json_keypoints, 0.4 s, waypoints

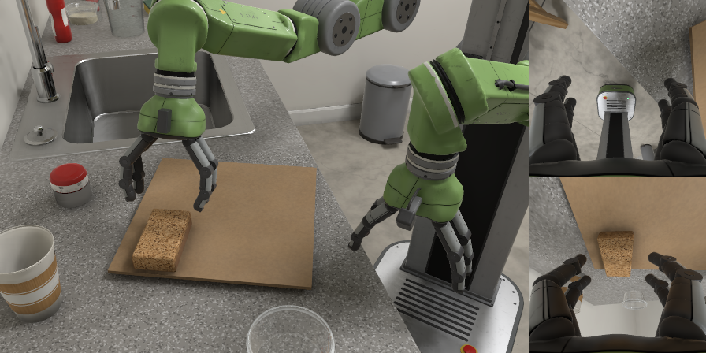R 742 -348 1007, 34 8 -94, -41 91 -7, 87, tips 18 -52 147, 18 51 147, -18 51 147, -18 -51 147. L 636 -3 972, 0 0 -100, 0 -100 0, 126, tips 18 74 147, 18 -74 147, -18 -74 147, -18 74 147. Camera 1176 96 1475, -69 -43 -59, -53 85 0
{"right": {"points": [701.4, -357.9, 1119.8, 764.2, -396.6, 1011.0, 720.1, -299.0, 1003.8], "thumb": [18.4, -51.9, 146.8], "index": [18.4, 51.5, 147.0], "middle": [-18.4, 51.5, 147.0], "ring": [-18.4, -51.5, 147.0]}, "left": {"points": [635.7, -3.2, 1092.1, 635.6, -76.0, 972.0, 635.4, 70.1, 972.2], "thumb": [18.4, 74.0, 146.6], "index": [18.4, -74.1, 146.5], "middle": [-18.4, -74.1, 146.5], "ring": [-18.4, 74.1, 146.5]}}

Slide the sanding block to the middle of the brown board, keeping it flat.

{"right": {"points": [721.3, -355.8, 1068.3, 783.5, -395.0, 959.3, 740.2, -296.9, 952.3], "thumb": [18.4, -51.8, 146.9], "index": [18.4, 51.8, 146.9], "middle": [-18.4, 51.8, 146.9], "ring": [-18.4, -51.8, 146.9]}, "left": {"points": [635.6, -3.1, 1091.7, 635.6, -76.0, 971.7, 635.4, 70.1, 971.8]}}
